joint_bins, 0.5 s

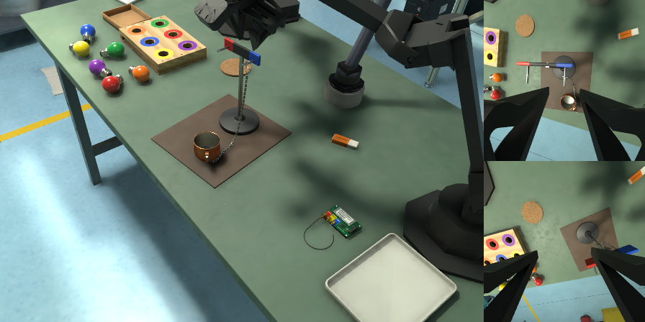R joints 63 13 62 -3 105 63, 256 -105 284, 5 -3 -100, 1 100 -3, 66. L joints 53 27 44 13 101 74, 325 46 265, -10 -22 -97, -32 93 -18, 38. Camera 697 737 707, -34 -63 -70, -90 44 3

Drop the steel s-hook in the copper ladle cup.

128 128 128 128 128 128 255 133 124 168 128 94 129 134
